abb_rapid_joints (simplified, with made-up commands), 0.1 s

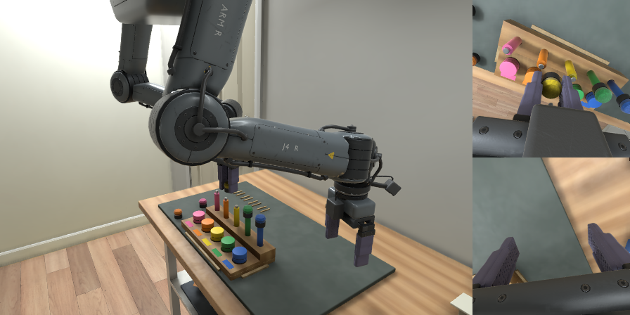R joints -28 3 13 108 -38 -76 -137, 246 -294 125, 2 0 -100, -26 -97 0, 94. L joints -12 24 -64 113 19 -86 62, 152 44 160, 1 0 -100, 26 -97 0, 26. Torso joints 758. Base. Camera -260 -663 527, 50 80 -32, 85 -53 -1
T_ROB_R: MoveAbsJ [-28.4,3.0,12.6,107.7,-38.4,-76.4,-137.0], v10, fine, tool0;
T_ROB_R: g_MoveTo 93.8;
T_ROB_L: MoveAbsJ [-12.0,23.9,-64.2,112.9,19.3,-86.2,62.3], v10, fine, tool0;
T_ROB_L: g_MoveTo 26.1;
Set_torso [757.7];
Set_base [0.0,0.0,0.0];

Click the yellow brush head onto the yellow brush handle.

T_ROB_R: MoveAbsJ [-28.4,2.9,12.6,107.7,-38.4,-76.4,-137.1], v10, fine, tool0;
T_ROB_L: MoveAbsJ [-8.4,19.6,-68.2,109.1,19.7,-87.7,64.7], v300, fine, tool0;
T_ROB_L: g_MoveTo 0.0;
Set_base [0.0,0.1,0.0];
